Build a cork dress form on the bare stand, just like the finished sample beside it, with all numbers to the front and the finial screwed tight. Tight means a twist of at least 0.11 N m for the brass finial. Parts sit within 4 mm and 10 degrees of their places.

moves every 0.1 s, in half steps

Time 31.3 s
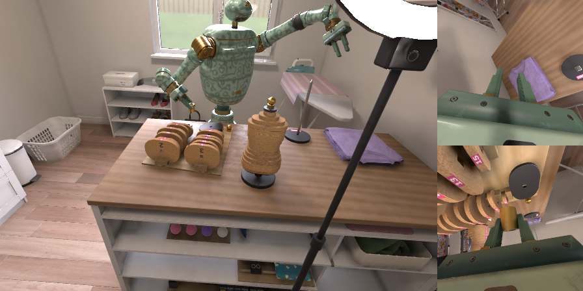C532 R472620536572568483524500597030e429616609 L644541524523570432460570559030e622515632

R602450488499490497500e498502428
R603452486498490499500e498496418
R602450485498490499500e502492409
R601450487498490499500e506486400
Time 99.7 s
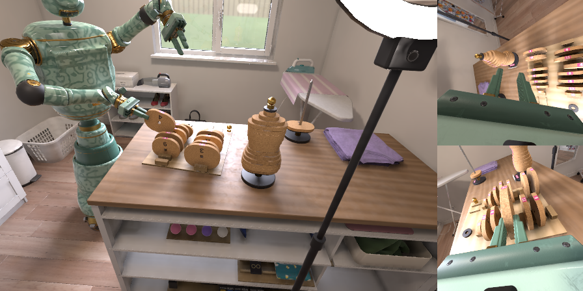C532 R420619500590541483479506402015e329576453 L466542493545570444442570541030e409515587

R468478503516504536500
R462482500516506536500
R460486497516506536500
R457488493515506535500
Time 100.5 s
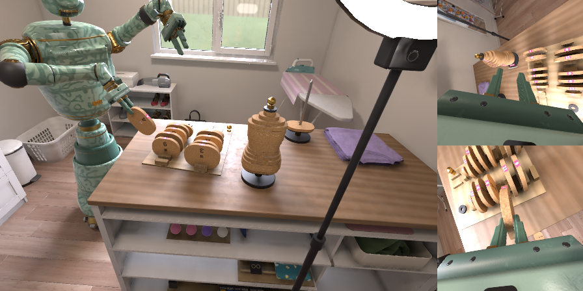C532 R402613497556582491465514408015e325557447 L466541493545570444442570541030e409515587

R438500476516512536500
R437502475515512533500
R435504475515512533500
R441506475514512531500
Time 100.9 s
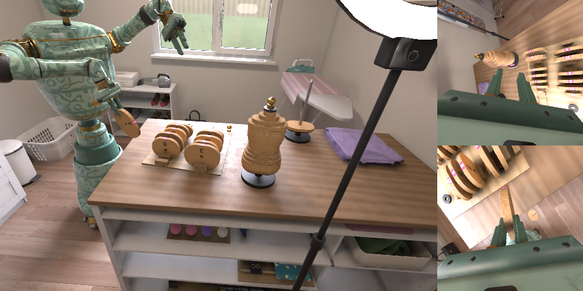C532 R389614492534594498454515412015e318552443 L466541493545570444442570541030e409515587

R451504478513510526500
R467504485508506517500
R485502493
hold
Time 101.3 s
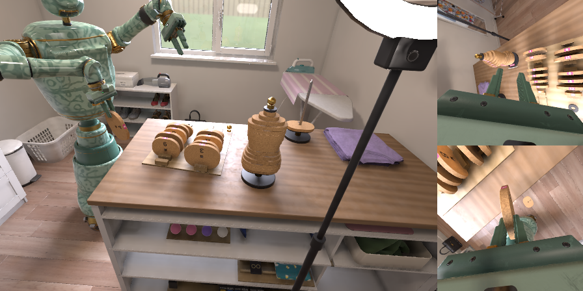C532 R382615488522598502448514416015e314551441 L466541493545570444442570541030e409515587

hold
hold
L499504502503502497500
L499516506510508493500
L499536511521516488500
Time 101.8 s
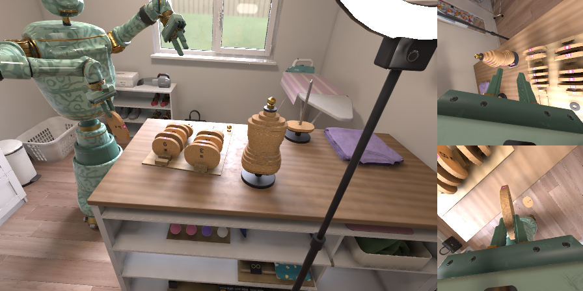C532 R382615488522598502448514416015e314551441 L466543493545571445445570545030e409516587

L500554515532524479500
L498572519543532473500
L498586528553542467500
L498598534563552463500
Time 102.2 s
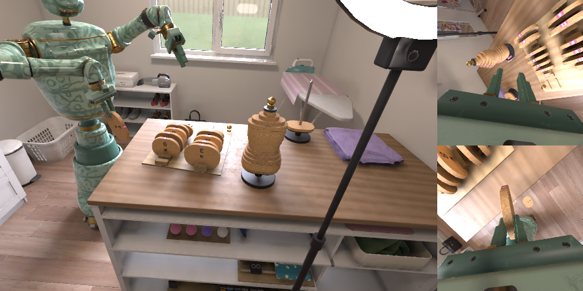C532 R382615488522598502448514416015e314551441 L466558497547577457472559575030e411519588

L497606540570560462500
L493610545577570461500e518536504
L490612550585578460500e521542503
L485610552590586462500e519544507
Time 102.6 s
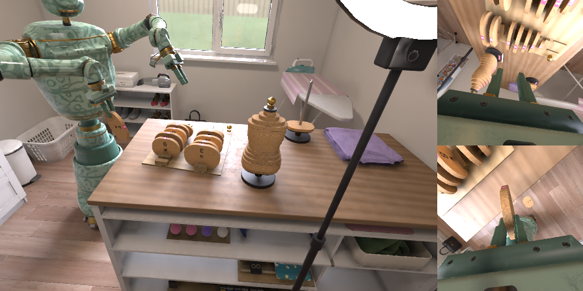C532 R382615488522598502448514416015e314551441 L465581507554581477529508595030e415527588

L482606553594592464500e519546507
L477602551596598463500e518544504
Re500494500 L472592547595600465500e516546507
L467586544596600467500e516550509
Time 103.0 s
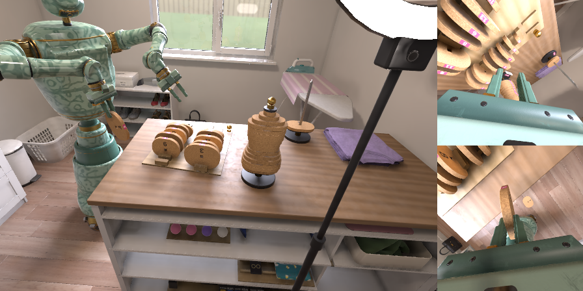C532 R382615488522598502448514416015e314550441 L460603518564576491574442536030e419537590

L462574535594598468500e513546510
L455568530591598469500e511546509
L452558524584594470500e510544511
L447548520578590470500e509542515
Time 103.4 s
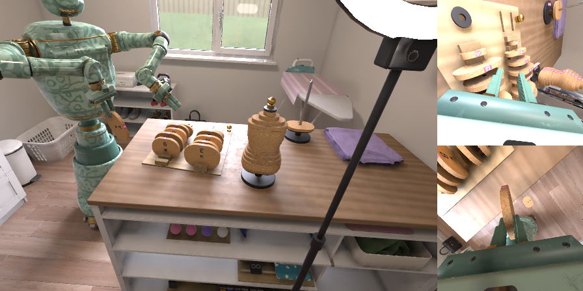C532 R382615488522598502448514416015e315550441 L451618524574567489550436442030e421546593

L443540514571582471500e507542510
L445530510562574471500e504538511
L446528508555568472500e504536511
L449518505547560473500e502532510
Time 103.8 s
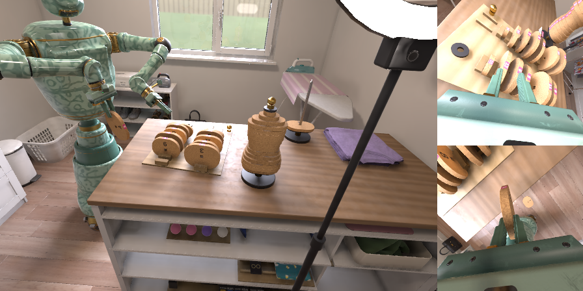C532 R382615488522598502448514416015e315550441 L439625526577559476493470405030e422554595

L454514505537548477500e503524508
L459508503529540480500e501520507
L468506503522530486500e501516507
L479502502514520489500e500512504
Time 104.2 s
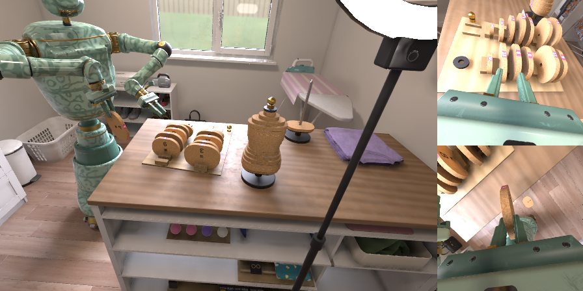C532 R382615488522598502448514416015e315550441 L430628527576555466461496408030e423559597

L488500501507510494500e501506503
hold
hold
L502512501497496492500
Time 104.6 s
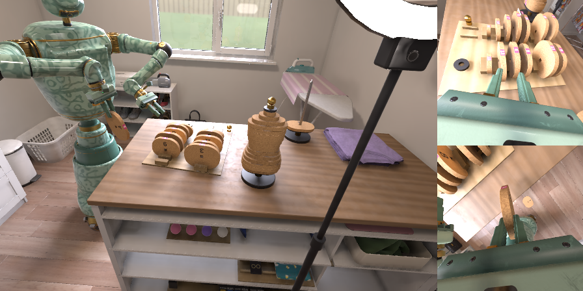C532 R382615488522598502448514416015e315550441 L429628527576555464457500410030e423560597

L504524500494490484500
L504534500492486479500
L506538501492484474500
L505542502491482472500
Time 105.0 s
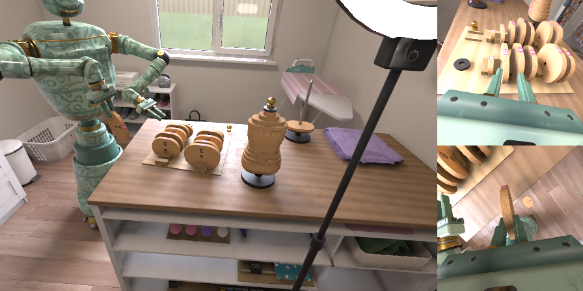C532 R382615488522598502448514416015e315550441 L430635527586541469465502406030e420571592

L504542502489482471500
L505542502489482471500
L508538502490484473500
L518532499493488481500
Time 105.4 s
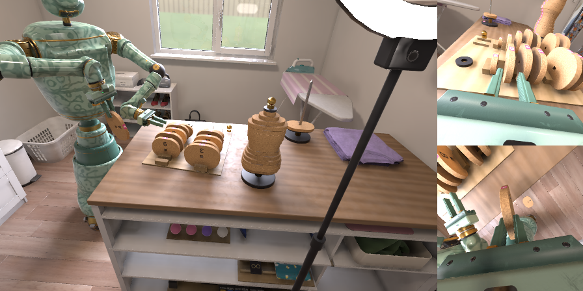C532 R382615488522598502448514416015e315550441 L432643527596521479478501402030e412589587

L528524495495492487497e480518477
L537516495497496492500
L536508492
L524502496e502496501
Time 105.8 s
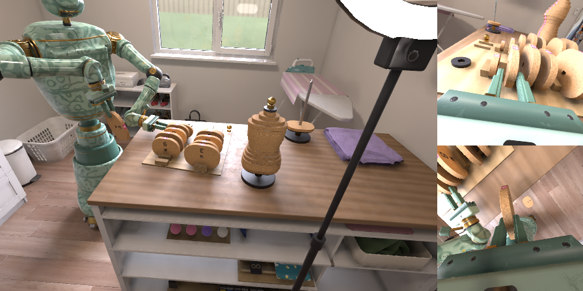C532 R382615488522598502448514416015e315550441 L439647526597513482482500402027e409590583

hold
hold
hold
L499500502500500500473
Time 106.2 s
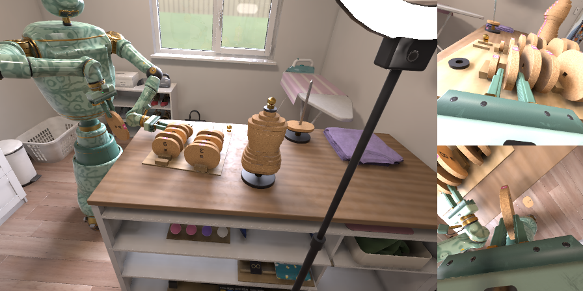C532 R382615488522598502448514416015e315550441 L440647526597514482482500402027e409590584

hold
hold
hold
L499496502
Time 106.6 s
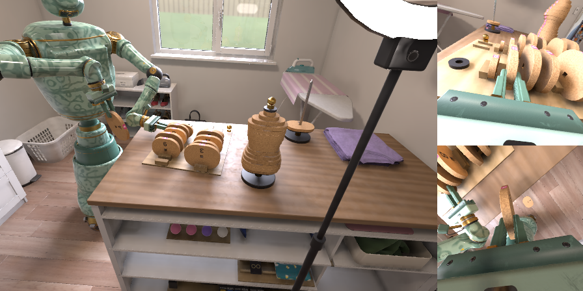C532 R382615488522598502448514416015e315550441 L440647526597514482482500402015e409590584

L497478501
L497456501
L485438504
L468432507502500501500
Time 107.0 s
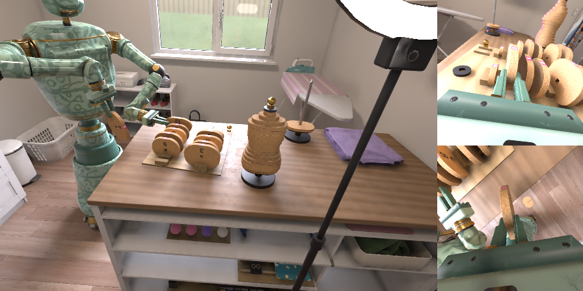C532 R382615488522598502448514416015e315550441 L438638526597515482482500402015e412587587

L456434510505504509500e521480527
L451440511509508519500e524470529
L460454510513510526500e526458525
L473470510515512529500
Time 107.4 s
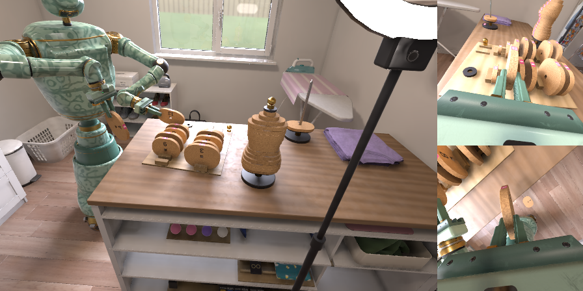C532 R382615488522598502448514416015e315550441 L429627528592531477475504403015e417581593

L479480508514512531500
L479482508514512533500
L479482508514512533500
L478482510513512534500
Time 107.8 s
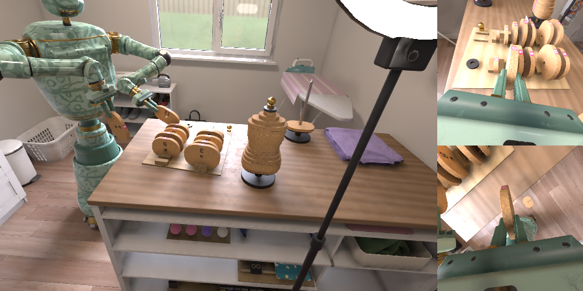C532 R382615488522598502448514416015e315550441 L424623530580554474465506406015e422570598

L478484510513512534500
L478486510513512534500
L478486510511512534500
L478486510510510535500
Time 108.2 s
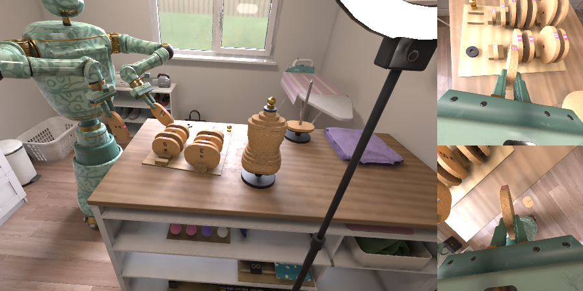C532 R382615488522598502448514416015e315550441 L420620532561575473456504410015e424562605

L477486512510510535500
L477488512508510535500
L477490512508508535500
L477490512508508535500
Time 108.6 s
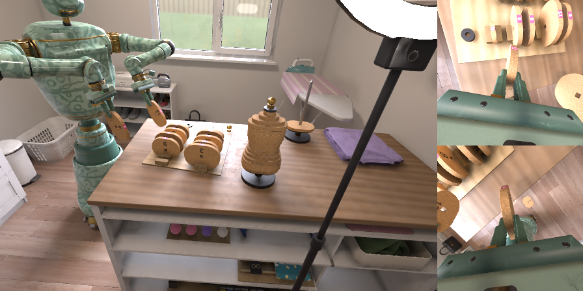C532 R382615488522598502448514416015e315550441 L415618534537590475450497413015e425558612

L477490512508508536500
L477492512508508536500
L480492511507506532500
L481494509505504527500
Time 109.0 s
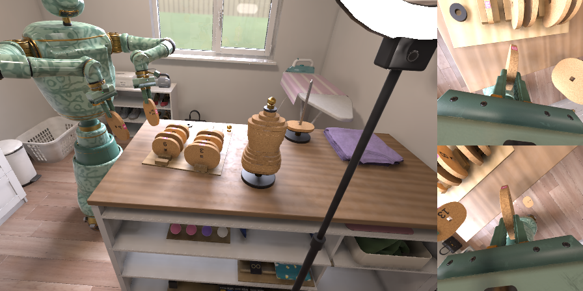C532 R382615488522598502448514416015e315550441 L410617536513597479448488416015e425556616

L489496506501502516500
hold
hold
hold
B500498501
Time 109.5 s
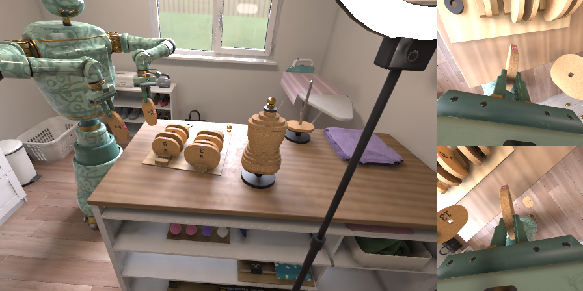C532 R382615488522598502448514416015e315550441 L409616537508597479448486416015e425557618

B499493505
L498498499 B497486511
B496478517
B495470523
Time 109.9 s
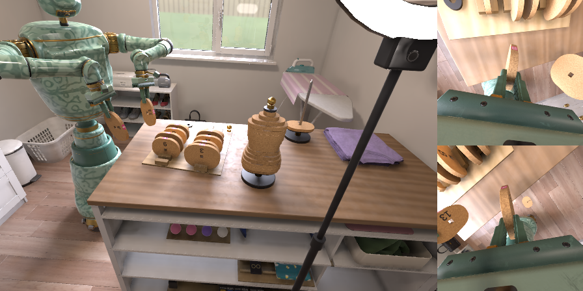C532 R380615487522598503451513414015e315550437 L406616536508597479451486414015e419557617

B494464527
B493458532
B493454536
B492450539
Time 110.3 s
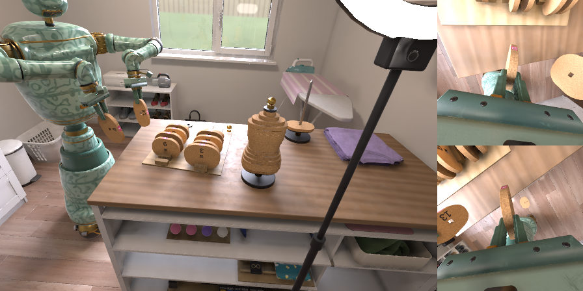C532 R377615481521598505459514410015e316550426 L398616532510597480459486410015e403557615

B492447540
B492444542
B491444543
B491446542
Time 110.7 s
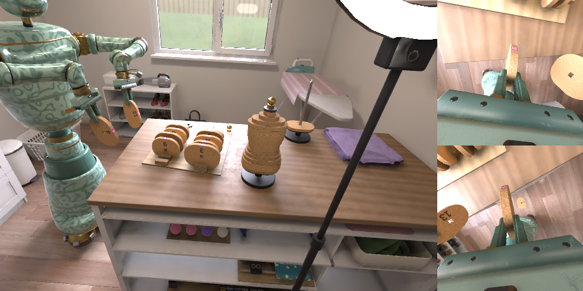C532 R372615472521598508470514406015e319550410 L387616526513597481470486406015e382557609

B492448540
B493451537
B493454534
B493459531
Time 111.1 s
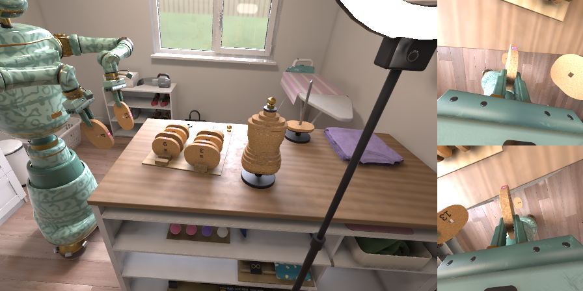C532 R369615465520598510481514403015e323550397 L378616520515597483481486403015e364557601

B494465527
B495472522
B496479516
B498487510
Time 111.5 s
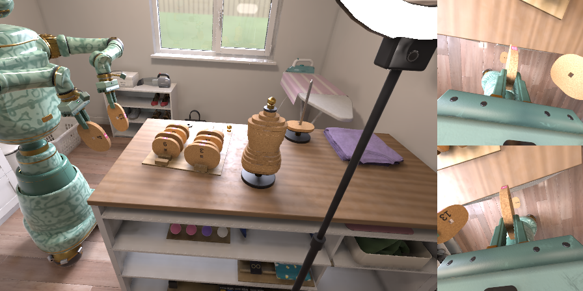C532 R368615460519598511488514402015e326550389 L373616515516597484487486402015e354557596

hold
hold
hold
hold
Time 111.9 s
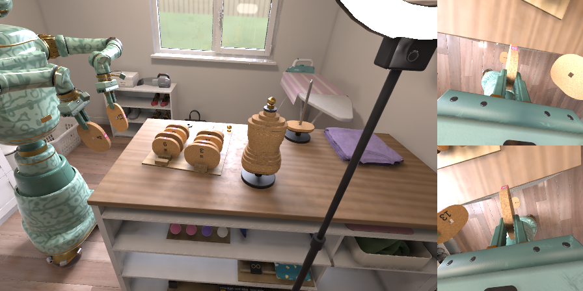C532 R368615460519598511488514402015e327550388 L373616515516597484488486402015e353557595

hold
hold
hold
R481514502 L481514502
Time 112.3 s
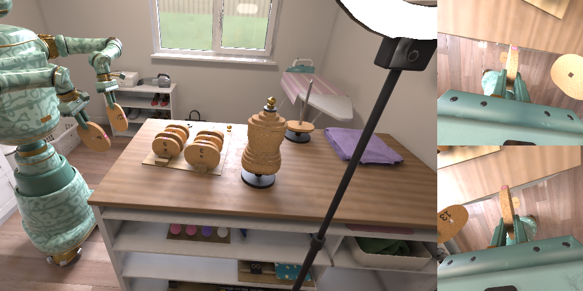C532 R368615460519598511488514402015e327550388 L372616515516597484488486402015e353557595

R462534502 L462534502
R446554504500502500500 L446556504
R438570507 L438570505500502500500
R438584507 L440584506
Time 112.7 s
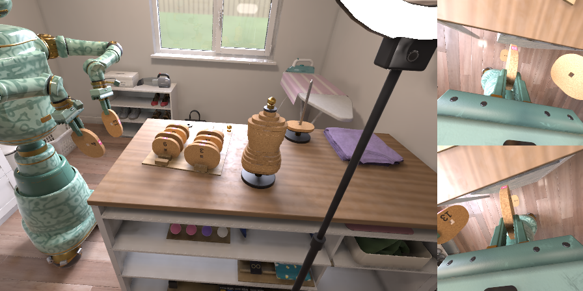C532 R358626460519598511488513402015e325556387 L362627516516597484488486402015e352563596

R447592506 L447594506
R459598503502502501500 L459600503499500502500
R471602502 L471602502
R481604502 L482604501
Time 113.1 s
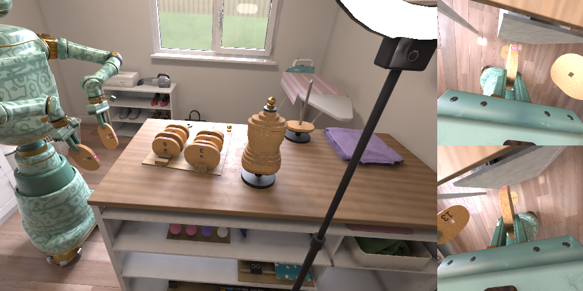C532 R349647461519598511487514402015e324570387 L353648516515598484487486402015e349578595

R488608501 L488606501
R494608499 L495606502
R496606500 L495608502
R495606502 L496606500
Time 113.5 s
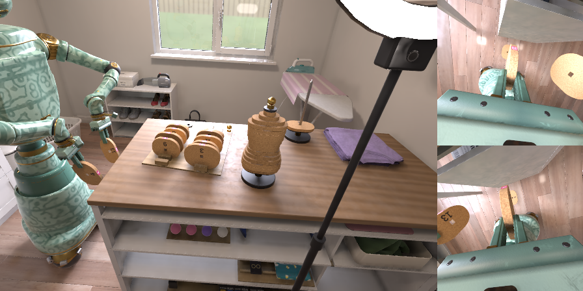C532 R347670461518598511487514402015e322585391 L351672517515598484487486402015e344591592

R496606500 L496606500
R496606500 L496608500
R496608500 L496608500
R496608500 L497608503
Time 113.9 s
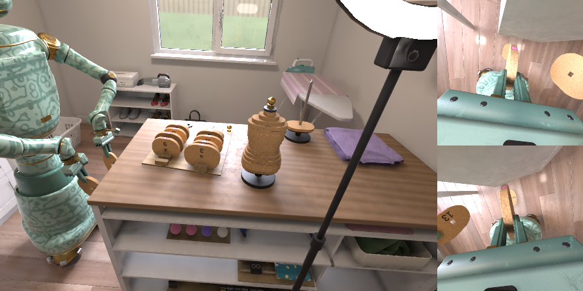C532 R345694462518598511487514402015e319598398 L350695517515598484487486402015e339603586

R496608498 L497608503
R496606498 L496606500
R496604498 L496604500
R498596499 L497594501
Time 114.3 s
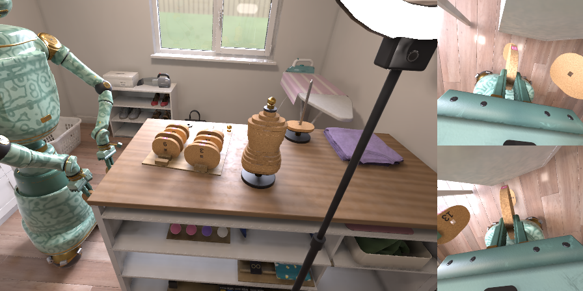C532 R344717462518598511487514402015e315610410 L348718517515598484487486402015e333613576

R498580499 L499578502
R500544500 L502546501
L502514501
hold
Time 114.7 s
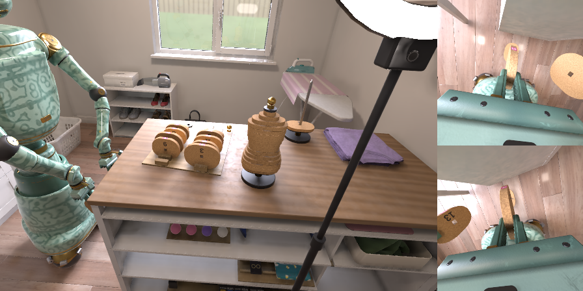C532 R343728462519598511487514402015e312615418 L348729517515597484487486402015e328618568

R500498500500502500500
R500500500
R500500500
L500500500
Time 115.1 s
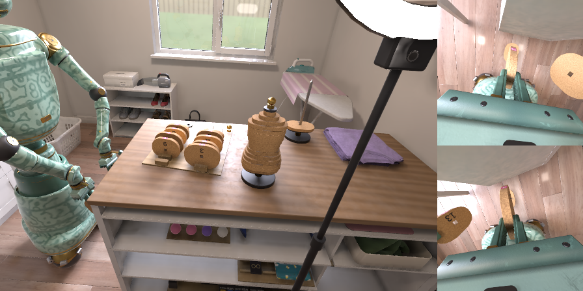C532 R343728462519598511487514402015e312615418 L348729517516597484487486402015e328618568

R500502500 L500504500
R500510500e504510500 L498510499e503512499
R498520499e504522495 L497518501e505522504
R500528500e502532490 L499528502e505532509
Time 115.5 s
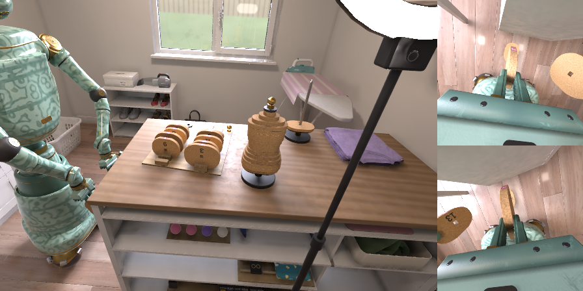C532 R343730462519598511487514402015e313618418 L348732517515597484487486402015e329620568

R500534500e502540490 L500534500e504540506
R497540501e502546492 L498540499e504546506
R497546501e502550496 L500548500e502550501
R500552500e500552500 L500552500499500502500e501550498
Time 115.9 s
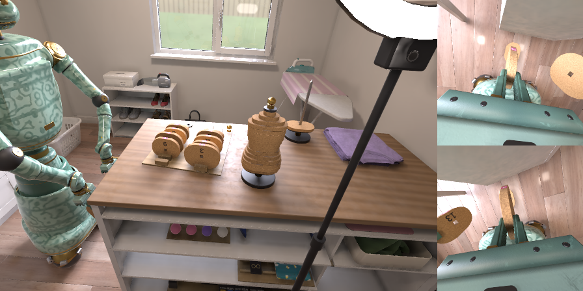C532 R343739462519598511487514402015e313627417 L348741517515598484487486402015e329630569

R500550500e501550498 L498548499e502550501
R500542500e503546493 L498542499e504546506
R500538500500500500500e505544489 L500540500e506546507
R498540499e504546491 L502540501e507546508
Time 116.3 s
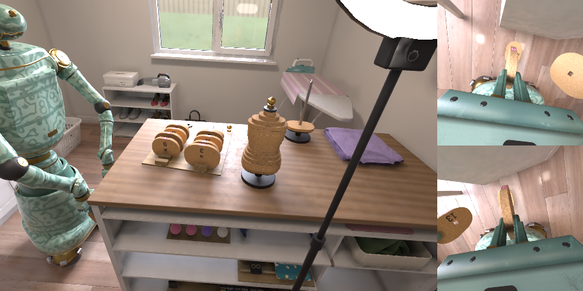C532 R343749462518598511487514402015e314638416 L348751517514598484487486402015e330640570

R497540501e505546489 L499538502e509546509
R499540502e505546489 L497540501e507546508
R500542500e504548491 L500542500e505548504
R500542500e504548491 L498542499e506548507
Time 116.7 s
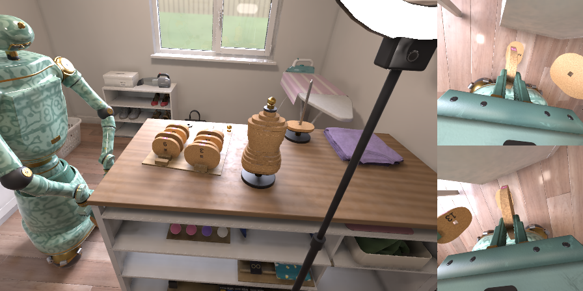C532 R343758462518598511487514402015e315648414 L348760517514598484487486402015e332650571

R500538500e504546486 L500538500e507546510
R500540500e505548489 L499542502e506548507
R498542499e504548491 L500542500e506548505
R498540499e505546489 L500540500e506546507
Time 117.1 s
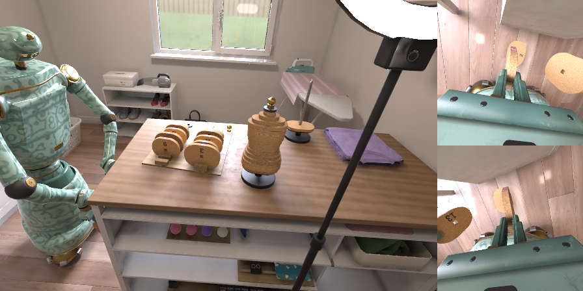C532 R342767462518598511487514402000e316658412 L347769517514598484487486402015e333660573

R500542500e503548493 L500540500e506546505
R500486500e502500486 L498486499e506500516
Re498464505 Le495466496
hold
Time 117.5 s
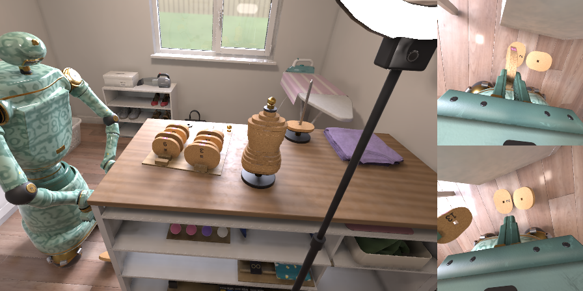C532 R343767461519598511487514402000e316659410 L348768517515598484487486402015e334661574

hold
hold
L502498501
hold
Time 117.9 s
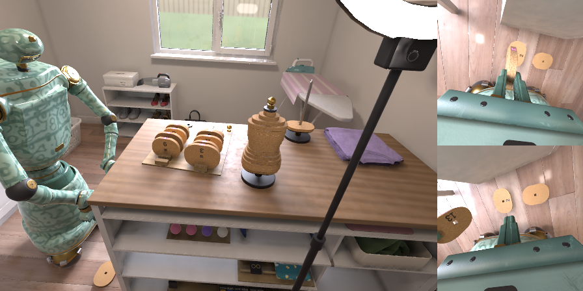C532 R342768462518598511487514402000e316658412 L347769517514598484487486402015e333661573

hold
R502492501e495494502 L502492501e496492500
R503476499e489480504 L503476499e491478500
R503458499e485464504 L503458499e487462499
